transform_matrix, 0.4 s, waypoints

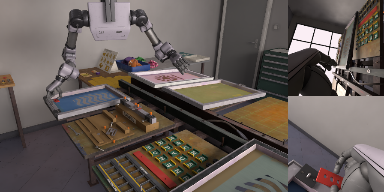R 230 -416 91, 4 2 -100, 37 -93 0, 13, tips 15 26 109, 22 63 110, 5 44 64, -12 42 58, -28 39 52. L 427 413 282, 42 53 -74, -90 36 -26, 96, tips 15 12 123, 26 -105 124, 5 -106 125, -16 -106 122, -40 -102 103. Base. Camera 1728 -180 668, -90 23 -36, 25 97 0
right matrix: 0.929 0.367 0.040 0.230 0.367 -0.930 0.019 -0.416 0.044 -0.003 -0.999 0.091; gripper: 0.013; thumb: 0.015 0.026 0.109; index: 0.022 0.063 0.110; middle: 0.005 0.044 0.064; ring: -0.012 0.042 0.058; little: -0.028 0.039 0.052
left matrix: -0.132 -0.897 0.422 0.427 -0.770 0.361 0.526 0.413 -0.624 -0.256 -0.738 0.282; gripper: 0.096; thumb: 0.015 0.012 0.123; index: 0.026 -0.105 0.124; middle: 0.005 -0.106 0.125; ring: -0.016 -0.106 0.122; little: -0.040 -0.102 0.103
base: 0.000 0.000 0.000

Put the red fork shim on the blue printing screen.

right matrix: 0.981 0.186 0.048 0.134 0.185 -0.983 0.014 -0.456 0.049 -0.005 -0.999 0.098; gripper: 0.000; thumb: 0.016 0.031 0.107; index: 0.022 0.059 0.107; middle: 0.005 0.045 0.064; ring: -0.012 0.042 0.057; little: -0.027 0.039 0.052
left matrix: -0.131 -0.897 0.423 0.427 -0.769 0.361 0.528 0.413 -0.626 -0.256 -0.737 0.282
